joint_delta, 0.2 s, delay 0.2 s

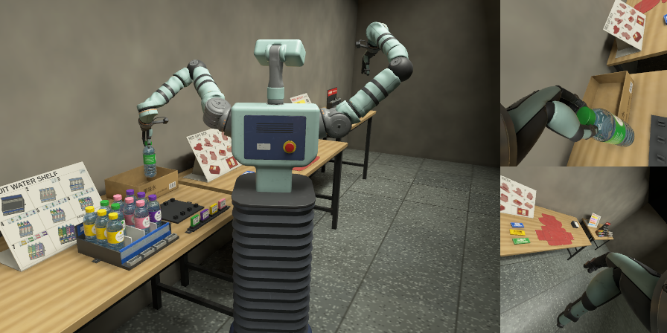R joints 7 130 22 86 152 -94 41, 382 -409 612, 0 0 -100, 100 0 0, 81, tips 13 -10 103, 18 89 104, 3 90 105. L joints 119 45 116 126 -44 -85 -99, 206 579 295, 0 1 -100, -87 -50 -1, 20, tips 13 -21 105, 18 -55 106, 3 -52 105. Torso joints 375. Base. Camera -1565 -8 759, 95 6 -30, 7 -100 0

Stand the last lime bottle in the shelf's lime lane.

R500498499502498502500500t500500500 L542628362504405348387485t501495499i500504499m500502499 T501 B500500500
